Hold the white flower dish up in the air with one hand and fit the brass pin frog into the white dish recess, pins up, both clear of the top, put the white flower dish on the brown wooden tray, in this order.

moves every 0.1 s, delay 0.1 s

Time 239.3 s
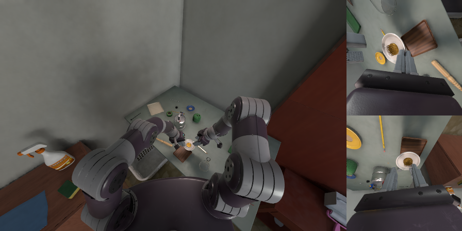C549 R540675348462590522450500413048e554561305 L516691348547588499412547502005e470589306

R536490496499518500519 L479512486500498496500
R535492497500517499500 L482519488500498497500
R534493497500516499514 L488523492500499498500
R529494497499514499500 L495521496
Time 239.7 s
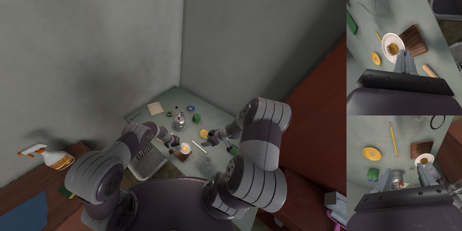C549 R556671347468590531430500429081e560559300 L510699344550586500414550500005e466594305

R524496498499512499513e509496496 L498514498
R517497498500509499500e507497498 L499506499
R511497498500506500500 L499501499
hold
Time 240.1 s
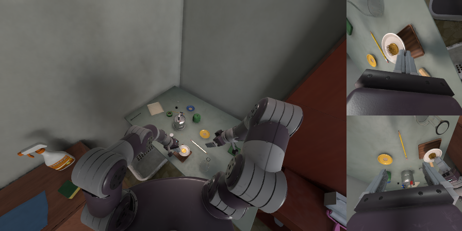C549 R564671346473590534421499439094e563558298 L509704344551586500414551500005e466598306

hold
R499499499
hold
L499500499500500499500
L498505500500500498500
